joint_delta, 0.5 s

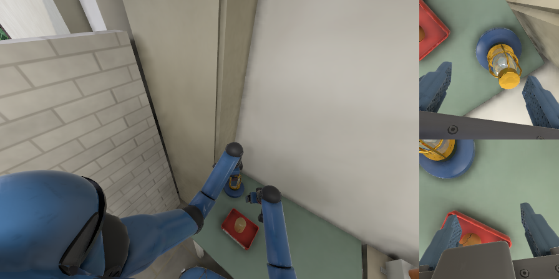R joints -18 7 103 0 -90 0, 524 -71 165, 32 11 -94, 31 -95 0, 80. L joints -15 25 93 0 -112 -50, 572 80 245, 11 -3 -99, 90 42 9, 93. Torso joints 845. Base. Camera 107 30 927, 69 27 -68, 36 -93 0

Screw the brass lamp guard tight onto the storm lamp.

R499499501499500501500 L500461576502477501500 B500500500
